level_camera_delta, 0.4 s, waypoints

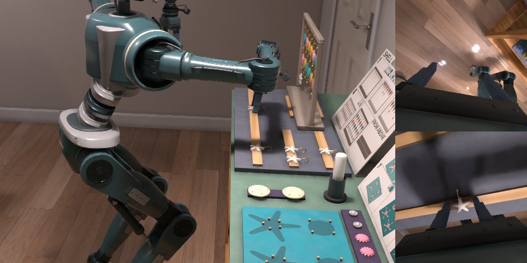R 220 684 1736, -13 99 4, -6 3 -100, 54. L -103 592 2212, 0 100 0, 42 0 -91, 110. Base. Camera 722, 1 41 91, 100 -2 0

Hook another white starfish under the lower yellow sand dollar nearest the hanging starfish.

R500501500500500500482 B500500500
